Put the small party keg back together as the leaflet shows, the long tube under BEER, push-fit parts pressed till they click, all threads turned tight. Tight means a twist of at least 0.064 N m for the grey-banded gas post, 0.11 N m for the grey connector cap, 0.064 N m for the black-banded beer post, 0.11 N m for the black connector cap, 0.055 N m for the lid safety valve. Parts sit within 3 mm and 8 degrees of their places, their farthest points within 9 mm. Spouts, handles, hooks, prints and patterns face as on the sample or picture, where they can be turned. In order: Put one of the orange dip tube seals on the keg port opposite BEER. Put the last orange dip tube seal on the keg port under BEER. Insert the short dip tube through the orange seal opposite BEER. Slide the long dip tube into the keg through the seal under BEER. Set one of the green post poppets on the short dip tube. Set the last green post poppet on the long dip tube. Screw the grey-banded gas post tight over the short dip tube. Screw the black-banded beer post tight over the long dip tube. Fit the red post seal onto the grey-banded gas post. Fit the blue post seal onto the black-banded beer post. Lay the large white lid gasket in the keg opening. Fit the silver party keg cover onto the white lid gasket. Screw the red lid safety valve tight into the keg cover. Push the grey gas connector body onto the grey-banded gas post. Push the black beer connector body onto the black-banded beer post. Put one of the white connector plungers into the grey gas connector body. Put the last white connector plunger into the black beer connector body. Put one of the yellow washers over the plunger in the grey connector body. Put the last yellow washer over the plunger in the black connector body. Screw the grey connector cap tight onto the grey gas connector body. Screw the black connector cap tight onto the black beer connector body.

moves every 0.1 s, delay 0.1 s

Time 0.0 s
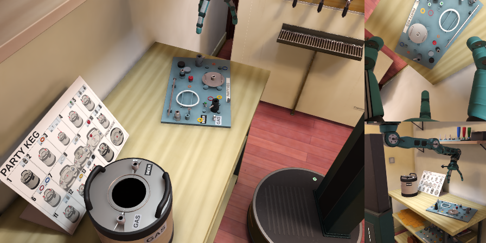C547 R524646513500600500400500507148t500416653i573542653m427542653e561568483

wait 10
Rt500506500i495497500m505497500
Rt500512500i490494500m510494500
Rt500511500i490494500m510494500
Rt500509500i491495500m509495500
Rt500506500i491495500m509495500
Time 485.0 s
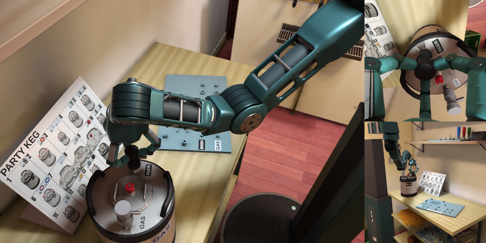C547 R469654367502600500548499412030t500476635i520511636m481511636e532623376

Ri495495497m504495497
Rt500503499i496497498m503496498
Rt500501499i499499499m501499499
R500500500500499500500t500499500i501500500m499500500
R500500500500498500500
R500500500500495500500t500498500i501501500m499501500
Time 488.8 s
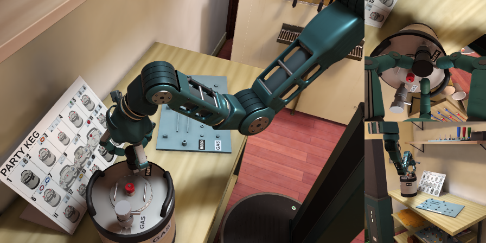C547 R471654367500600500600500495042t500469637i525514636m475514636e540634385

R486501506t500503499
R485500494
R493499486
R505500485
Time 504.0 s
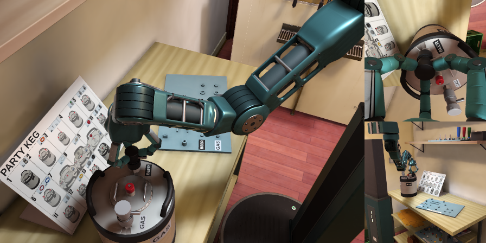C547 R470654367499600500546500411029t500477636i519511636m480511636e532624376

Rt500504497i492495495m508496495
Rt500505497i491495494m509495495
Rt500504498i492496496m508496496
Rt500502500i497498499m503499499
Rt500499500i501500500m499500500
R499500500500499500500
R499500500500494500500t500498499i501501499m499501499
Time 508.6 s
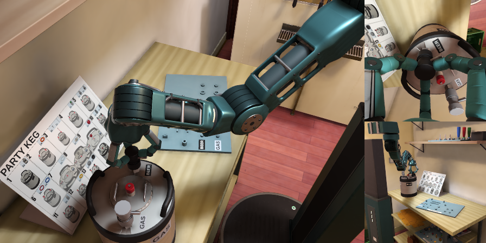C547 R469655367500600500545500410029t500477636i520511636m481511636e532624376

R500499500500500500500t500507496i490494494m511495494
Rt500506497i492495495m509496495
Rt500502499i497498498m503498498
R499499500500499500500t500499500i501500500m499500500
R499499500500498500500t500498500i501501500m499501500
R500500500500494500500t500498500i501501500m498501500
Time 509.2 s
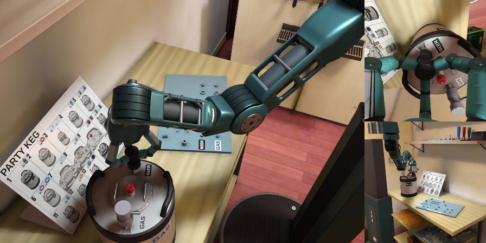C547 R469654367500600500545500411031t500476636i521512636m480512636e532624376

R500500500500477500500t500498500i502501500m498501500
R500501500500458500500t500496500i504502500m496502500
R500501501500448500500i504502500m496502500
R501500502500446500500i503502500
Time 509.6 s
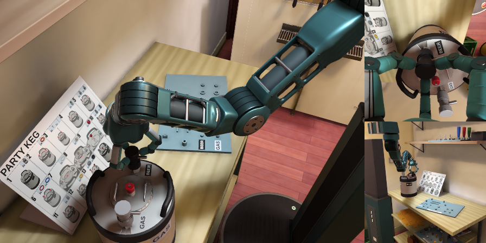C547 R469655366500600500576500435039t500472636i524514636m477513636e536629379

R501500502500446500500i501501500
R500500501500449500500
R499500501500467501500
R499500500499486501500
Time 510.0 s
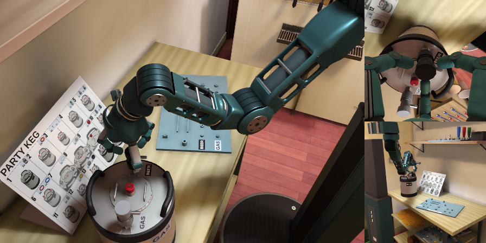C547 R469654367500600500600500502043t500471636i526515636m475515636e539634385

hold
hold
Rt500504500i498499500m502499500
R501500501500501499500t500506500i496498500m504498500
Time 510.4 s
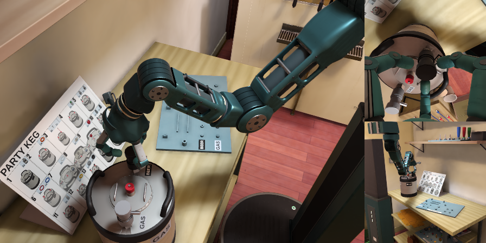C547 R469654367499600499600501507042t500471636i526515636m475515636e539634386

R500500501500502499500i496498500
R500500500500507500500t500503500i496498500m504498500
R500500500501527500500t500502500i496498500m504498500
R501500500501548500500t500502500i496498500m499500500
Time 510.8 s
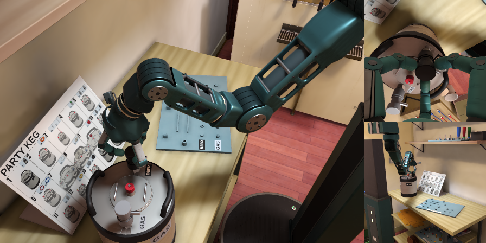C547 R469655367500600499600500499032t500476636i522512636m479512636e539633384

R500500499500560500500t500498500i499500500m501500500
R500500500500559500500t500500499i498499498m504498498
R499500500500539500500t500503498i495497497m507496497
R499499500501516500500t500505498i493496496m508496496
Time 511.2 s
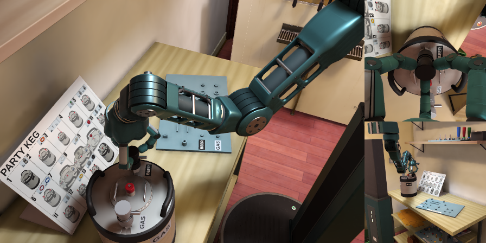C547 R469654367500600499570500429031t500476636i520512636m479512636e535628378

Rt500503499i494497497m506497497
Rt500502499i495497497m505497497
Rm504498498
hold
R500500500500502500500t500503498i493496496m507496496
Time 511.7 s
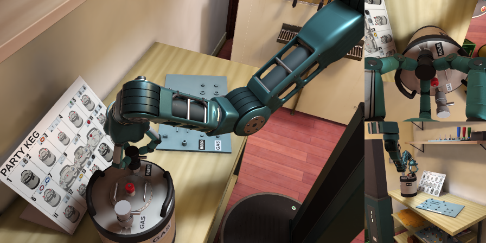C547 R469655367500600500566500425030t500477636i520512636m480512636e535627378

R500500500500505500500t500504497i492495495m508496495
R500499500500512500500
R500499500500520500500
R499499500500520500500
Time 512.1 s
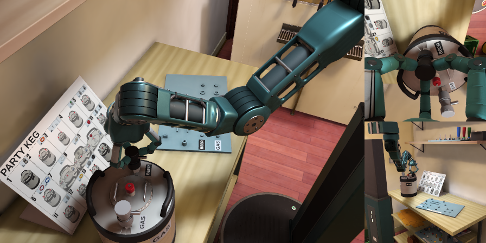C547 R469655367500600500553500415029t500477635i520511636m480511636e533625377

hold
R500499501500503500500t500505498i491495495m509495495
Rt500506497i490494494m510495494
Rt500507496i489493492m511494493
hold
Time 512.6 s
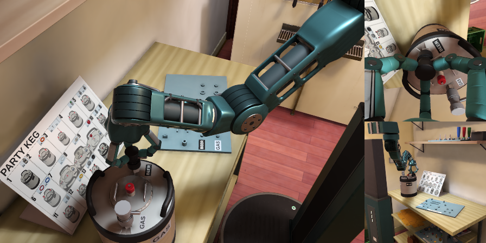C547 R469655367500600500545500410029t500478635i520511636m480511636e532624376

Rt500505497i491495495m509495495
Rt500502499i497498498m503498498
R499499500500499500500t500499500i501500500m499500500
R500499500500498500500t500498500
R500499500500494500500t500498500i501501500m499501500
R500500500499477500500t500498500i502501500m498501500
R500500500499459500500t500496500i504502500m496502500
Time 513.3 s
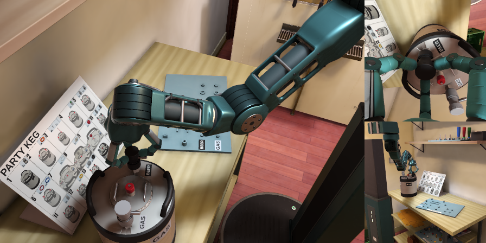C547 R469654367500600500551500414033t500475636i522513637m479512636e533626377

R501501501500448500500t500496500i504502499
R501500501500446500500t500497501i503502500
R500500501500446500500i501501500
R500500500500449501500
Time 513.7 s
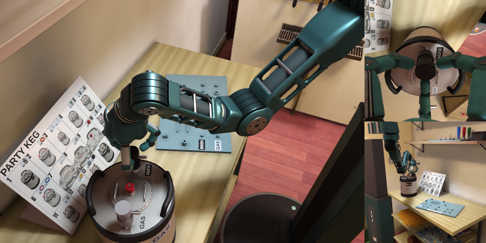C547 R469654367500600499595500468042t500471636i526515636m475514636e538632383

R500500500500467501500
R500500500
hold
hold
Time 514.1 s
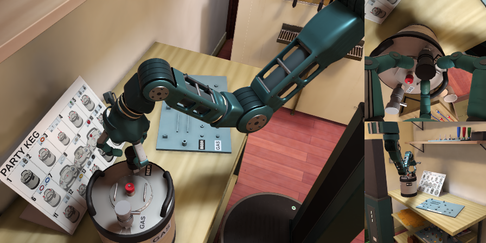C547 R469654367500600500600501507042t500471637i526515636m475514636e539634386

Rt500506500i496498500m504498500
R500500501500501500500
R500500501500502500500i496498500m504498500
R500500500500506500500t500503500i496498500m504498500
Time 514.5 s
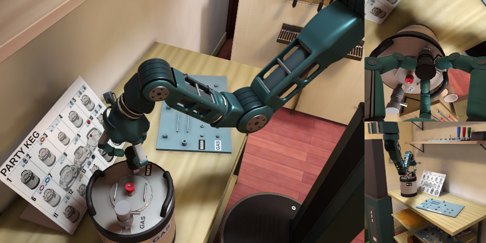C547 R469654367499600500600501505034t500476637i522513636m478513636e539634386

R500500500500526499500t500498500i496498500m501500500
R501500500500548499500i499500500
R500500499500561500500t500501498i498499498m503498498
R499500499501559500500t500504497i496498497m506496496
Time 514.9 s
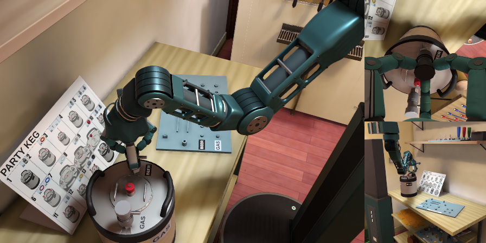C547 R470655367500600499588499452033t500475637i520512636m479512637e537631381

R498500500501539500500t500506497i494497496m508496495
Rm506496497
R499499501500503501500
hold
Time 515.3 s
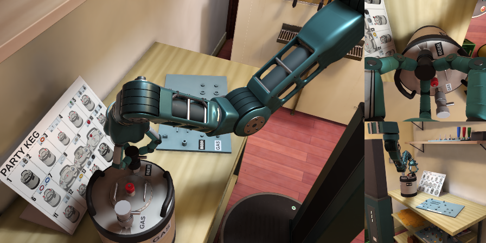C547 R469655367500600500566500425030t500477636i520511635m480511636e535627378

R499499500500500500500
hold
Ri493496497m507496496
R500499500500504500500t500507496i490494494m510494493
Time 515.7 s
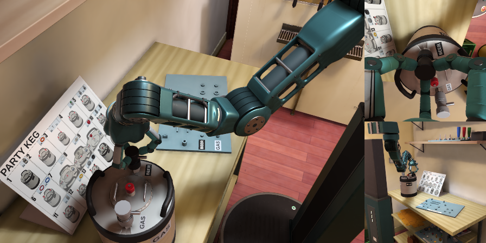C547 R469655367500600500566500425029t500477636i520511635m480511636e535627378

R500499500500509500500m511494493
R499499500500516500500i490494494
R499499500500521500500
R499499501500516500500
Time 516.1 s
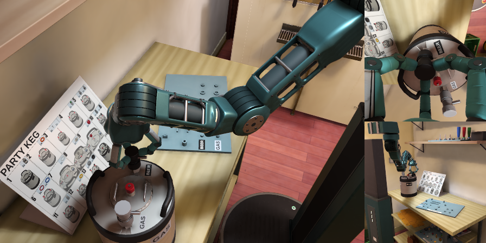C547 R470655367500600500550500414029t500477635i519511635m481511635e533625377

R499499501500508500500
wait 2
Rt500505497i492495495m508496495
R499499500500500500500t500502499i497498499m503498499
R499499500500499500500t500499500i501500500m499500500
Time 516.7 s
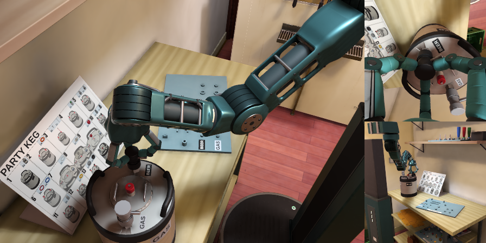C547 R470655367500600500545500411029t500477636i520511635m480511636e532624376

R500499500500495500500t500499500
R500500500499478500500t500498500i501501500m498501500
R500501500499459500500t500497499i502501499m498501499
R500500501500448500500t500496500i504502500m496502500
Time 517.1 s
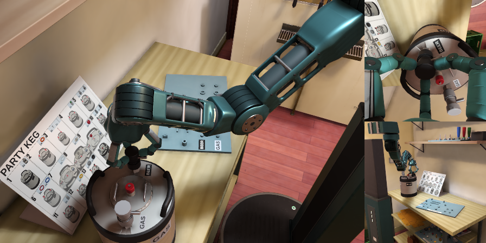C547 R469654367500600499563500422034t500475636i522513636m479512636e535628378

R500500501501446500500i504502500
R500500501500446500500t500498501
R500501501500449500500m498501500
R500500501500467501500
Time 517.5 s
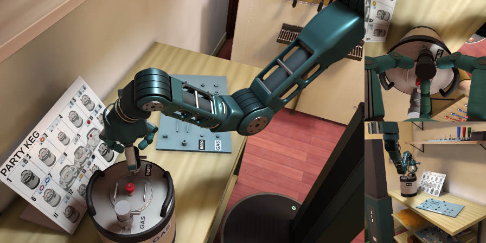C547 R469654367500600500599500487041t500471636i526515636m475514636e539633384

hold
R501500499499498500500
R500500500
hold
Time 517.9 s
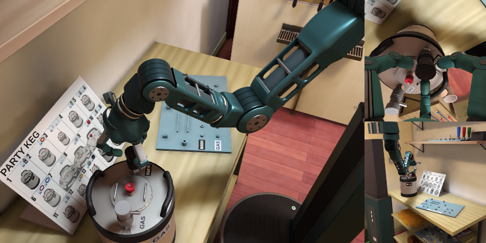C547 R469654367500600500600500507043t500471636i526515636m474515636e539634386

Rt500504500i498499500m502499500
Rt500506500i496498500m504498500
R500500500500501500500
R501500500500502500500t500503500i496498500m504498500
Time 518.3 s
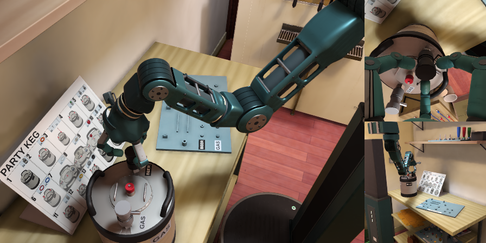C547 R469654367500600499600500507036t500475636i524514636m477514636e539634386

R501500500500506500500t500502500i496498500m504498500
R500500500500526499500t500499500i496498500m504498500
R500500500500548499500i499500500m501500500
R500500499500561500500t500501498i498499498m503498498
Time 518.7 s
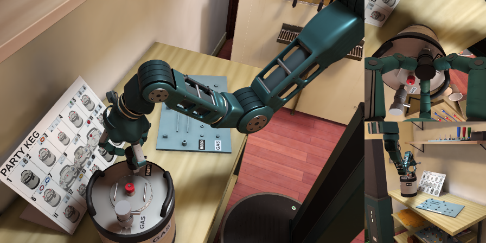C547 R470654367501600499598499483032t500476637i520512637m479512637e538632383

R499500499501559500500t500505497i495497497m506497496
R498500500501539500500t500505497i494497496m506496496
hold
hold
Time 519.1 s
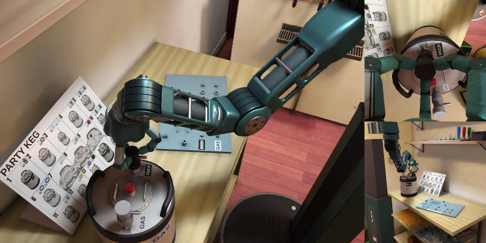C547 R469655367500600500567500425030t500477636i521512636m480512635e535627378

R500499500500500500500i494496497
R499499500500501500500t500505498i493495496m507496496
R499499500500504500500t500507497i490493494m510494494
R499499500500509500500t500507496i489493493m510493493
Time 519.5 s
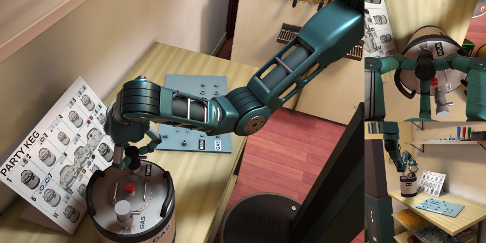C547 R469655367500600500566500425030t500477636i520512636m480512636e534627378

R500499500500517500500i489493493m510493493
R499499500500522500500
R499499500500517500500
hold
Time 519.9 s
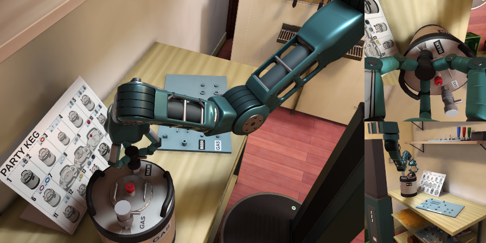C547 R469655367500600500548500412029t500478635i520511636m480511635e532624376

hold
hold
Rt500503498i494496497m505497497
Rt500499500i499500500m501500500
Ri501500500m499500500
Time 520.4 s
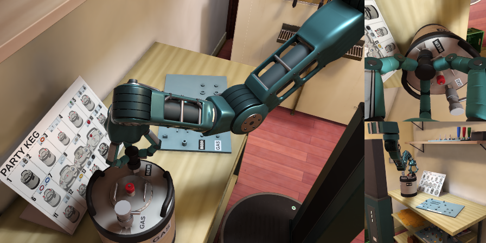C547 R469655367500600500546500411030t500477636i520512636m480512636e532624376

Rt500498500i501501500m499501500
Rt500498500i502501500m498501500
Rt500497500m498501500
R500500499500501500500t500495500i505503499m495503500
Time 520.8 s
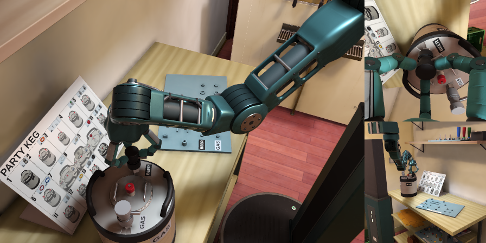C547 R469654367500600500545500411035t500474636i523513636m478513636e532624376

Rt500495500i506503499
Ri504502500
Rt500498501
Ri500500501
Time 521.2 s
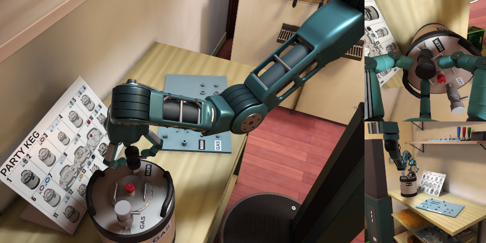C547 R469654367500600500544500410046t500469636i527516636m473515636e532624376

hold
R500499501500489500500
R500497500500471500500
R500491503500468500500
R500483509500482500500
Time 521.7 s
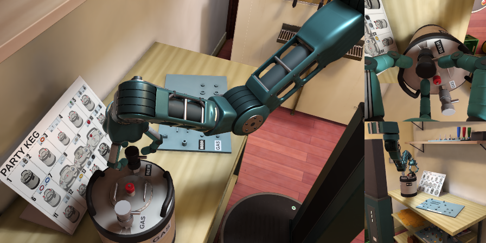C547 R469653367500600500568500427046t500469637i527516637m473515636e534627378

R499481522500497500500
R498488538500506500500
R499501551500509500500
R501515557500510500500
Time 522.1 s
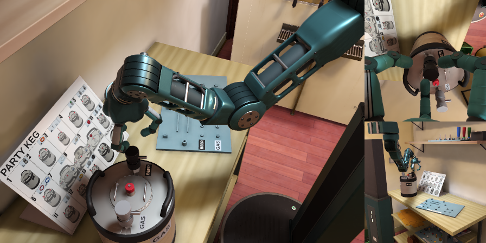C547 R468648380500600500566500425046t500469637i527516637m473515636e532627384

R504524558500510500500
R507529557500510500500
R510530555500510500500
R512531554500510500500
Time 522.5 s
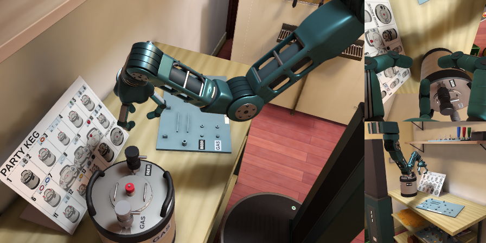C547 R471659404500600499555499417046t500469637i527516637m473515636e537634397

R514531553501510500500
R517531553501511500500
R520531553501511500500
R522531551500510500500
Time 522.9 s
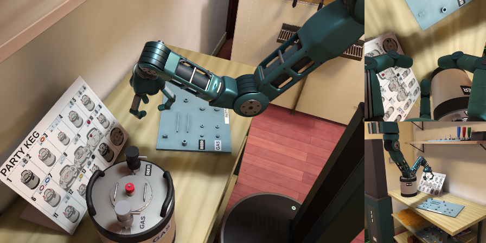C547 R477672426500600499542499409046t500469637i527516637m473515636e545640406

R525531549500510500500
R527531548501511500500
R530531547501511500500
R532531546501511500500
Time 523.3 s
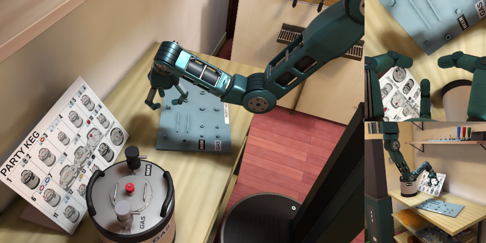C547 R487685446500600499528499404046t500469637i527516637m473515636e554645413

R535531544500511500500
R537531542500511500500
R539531539501511500500
R541531537501511500500
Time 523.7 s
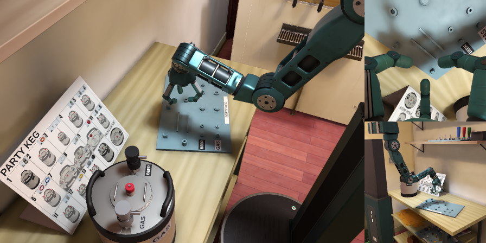C547 R502698464500600499513499401046t500469637i527516637m473515636e563648418

R541531533501510500500
R538530529501510500500
R529529521501508500500
R517528511
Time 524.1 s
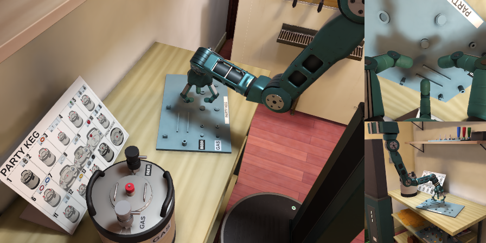C547 R517710476500600499499499400046t500469637i527516637m473515636e570650419

R507522504
R502511501
hold
hold
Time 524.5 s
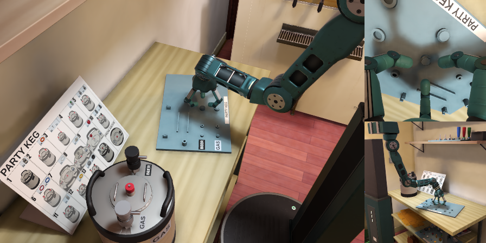C547 R519716477500600500498500400046t500469637i527516637m473515636e571650420

hold
hold
R499509499500501500500
R499518499
R499520499
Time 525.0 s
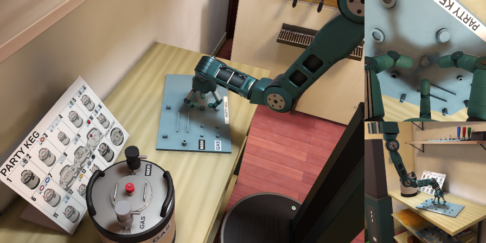C547 R519719477500600500498500400046t500469637i527516637m473515636e570650420

R500516500
R500509500
hold
hold
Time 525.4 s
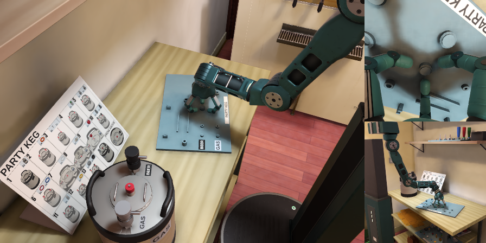C547 R519724477500600500497500400046t500469637i527516637m473515636e569650420

hold
Rt500504500i496497500m504498501
hold
Rt500506500i496497500m504498500
Ri496497500m505497500
Rt500504500i496497500m505497500
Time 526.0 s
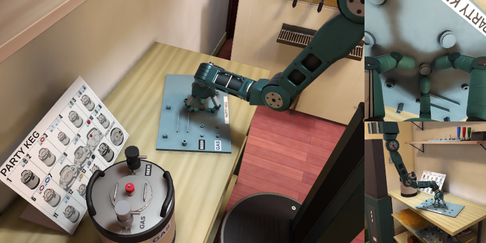C547 R519724477500600500497500400036t500474637i523513637m477513637e569650420

Rt500503500i496497500
Rt500503500i496497500m505497500
Rt500503500i496497500m505497500
Rt500504500i496497500m505497500
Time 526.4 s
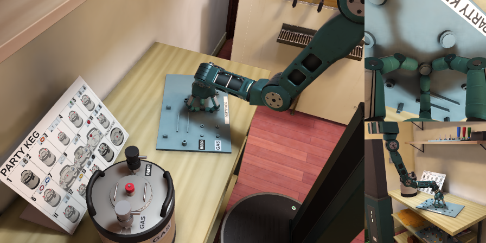C547 R519724477500600500497500400025t500478637i518510637m483510637e569650420

Rt500504500i495497500m505497500
Rt500504500i500500499m500500499
Rt500505500i500500499
R500501500t500505496i491495494m509495494
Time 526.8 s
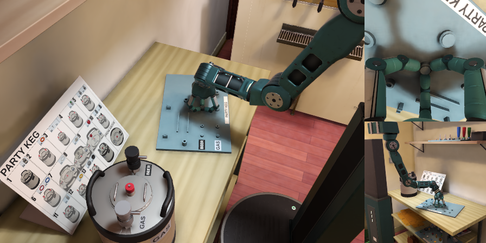C547 R519723477500600500497500400020t500483637i516509637m485509637e569650420

Rt500510492i483490488m517490488
Rt500514489i478487482m522487482
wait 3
R501500501m521488482
R501500502
